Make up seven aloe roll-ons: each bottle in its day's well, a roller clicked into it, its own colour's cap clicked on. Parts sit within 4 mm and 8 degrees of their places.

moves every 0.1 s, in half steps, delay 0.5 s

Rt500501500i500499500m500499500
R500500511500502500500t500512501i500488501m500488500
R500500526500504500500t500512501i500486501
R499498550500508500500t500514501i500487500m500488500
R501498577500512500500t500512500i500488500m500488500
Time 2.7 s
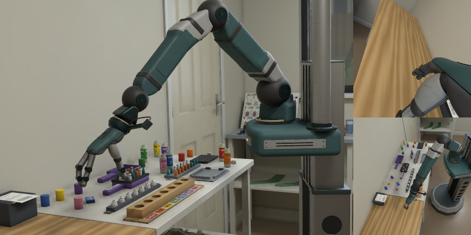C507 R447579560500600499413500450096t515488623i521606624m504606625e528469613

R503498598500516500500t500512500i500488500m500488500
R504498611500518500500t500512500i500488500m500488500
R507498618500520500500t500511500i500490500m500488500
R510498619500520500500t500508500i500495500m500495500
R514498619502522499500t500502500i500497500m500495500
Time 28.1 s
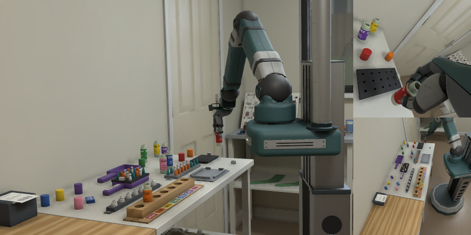C507 R545588789498600507480492598022t515529624i522567625m504565624e566469701

R434494402498478501500
R436494401498478501500
R438496400498476501500
R439496399498476501500
R439494398500474500500
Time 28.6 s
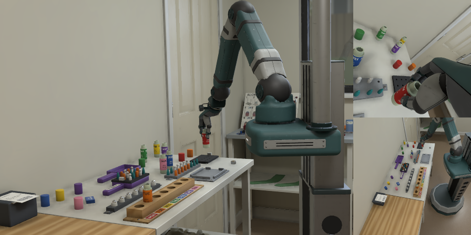C507 R527585764498600507462493592021t515530624i521567625m504565624e560461690

R441494397498474501500
R444494395498474501500
R446494395498472501500
R447494392500470500500
R447494392498470501500
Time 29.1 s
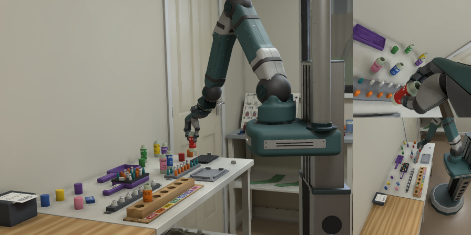C507 R512584739497600506445493583021t515530624i521567625m504565624e556456679

R449496391498470501500
R453494390498470501500
R455494389498468501500
R456494386498468501500
R458494386498468501500
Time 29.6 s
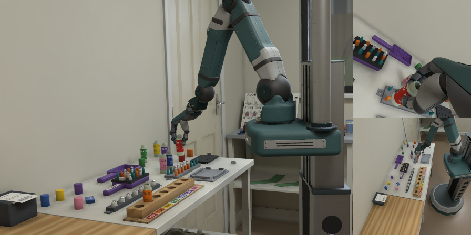C507 R499582713496600505426493567021t515530624i521567625m504565624e553452668

R459494385498468501500
R461496384498468501500
R463496383498468501500
R463494383498468501500
R466494384498468501500
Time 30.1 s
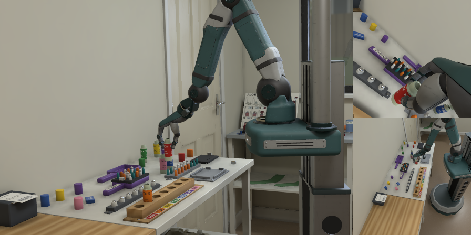C507 R488581686495600504411494545021t515530624i521567625m504565624e551451658

R469494381498468501500t504525491i499481494m500493498
R471496380498468501500
R472496380498468501500
R473496381498470501500
R476496382498472501500
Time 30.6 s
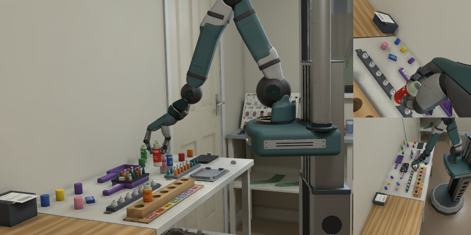C507 R479580658494600502402494518021t515530624i521567625m504565624e549450649

R478502384498472501500
R481510391498476501500
R485528415498482501500
R491546441498488501500
R496560469
